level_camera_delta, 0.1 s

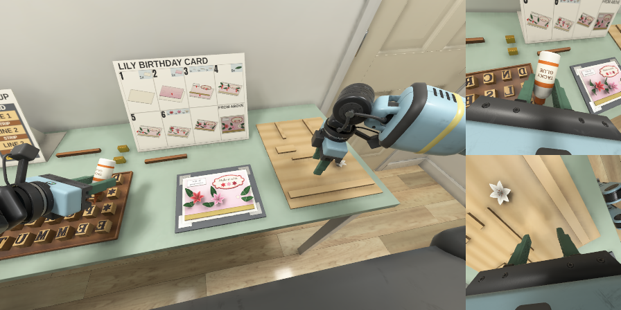R 261 422 332, -1 100 0, -25 0 -97, 52. L -322 369 234, 20 66 72, 96 -1 -27, 33. Base. Head -10 49. Camera 478, 0 76 66, 100 0 0

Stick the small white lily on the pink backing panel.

R560502520500498500500 L500500500500500500491 B500500500 E501500
